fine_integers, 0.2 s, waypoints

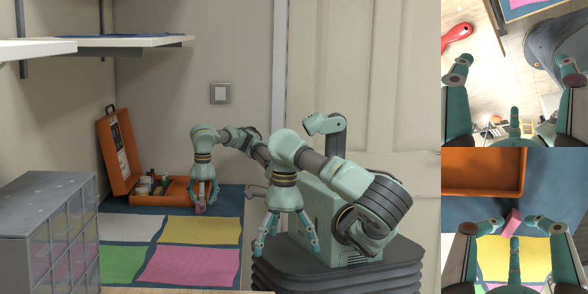R 296 -421 38, 0 0 -100, -63 78 0, 42, tips 0 -29 147, 25 14 147, -25 15 147. L 301 232 134, 0 0 -100, -17 -99 0, 142, tips 0 82 147, 71 -41 147, -71 -41 147. Base. Camera 867 1372 643, -33 -92 -21, -94 33 0
29582,-42149,3812,-10534,29590,6,4194,0,-2855,14676,2525,1404,14695,-2550,1477,14677,30097,23181,13400,-31266,2656,-56,14210,0,8200,14658,7108,-4106,14653,-7108,-4104,14653,0,0,0

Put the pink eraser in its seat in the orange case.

29586,-42146,3823,-10539,29586,12,3111,0,-2355,14676,2025,1104,14695,-2050,1177,14677,30089,23167,13404,-31265,2657,-52,14210,0,8201,14657,7109,-4107,14652,-7108,-4104,14653,1,-3,2
